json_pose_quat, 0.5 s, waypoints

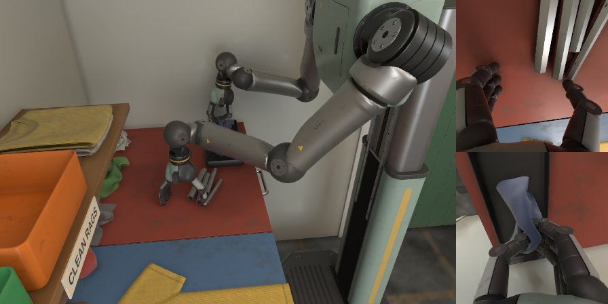R 411 -326 904, 16 0 -99, 99 0 16, 0, tips 0 -4 143, 23 0 144, 0 13 148, -23 3 144. L 537 18 820, 0 1 -100, -95 31 0, 107, tips 0 63 145, 23 -61 147, 0 -61 147, -23 -62 147. Base. Camera 444 830 1511, -5 -84 -54, -100 7 -3
{"right": {"position": [0.411, -0.326, 0.904], "rotation": [0.060, 0.705, 0.705, 0.057], "gripper": 0.000, "thumb": [0.000, -0.004, 0.143], "index": [0.023, 0.000, 0.144], "middle": [0.000, 0.013, 0.148], "ring": [-0.023, 0.003, 0.144]}, "left": {"position": [0.537, 0.018, 0.820], "rotation": [0.004, -0.588, 0.809, 0.001], "gripper": 0.107, "thumb": [0.000, 0.063, 0.145], "index": [0.023, -0.061, 0.147], "middle": [0.000, -0.061, 0.147], "ring": [-0.023, -0.062, 0.147]}, "base": [0.000, 0.000, 0.000]}

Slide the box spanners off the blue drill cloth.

{"right": {"position": [0.411, -0.326, 0.905], "thumb": [0.000, 0.007, 0.137], "index": [0.023, -0.001, 0.143], "middle": [0.000, 0.000, 0.143], "ring": [-0.023, 0.000, 0.144]}, "left": {"position": [0.528, 0.000, 0.820], "rotation": [0.002, -0.592, 0.806, -0.004], "gripper": 0.108, "thumb": [0.000, 0.064, 0.145]}}
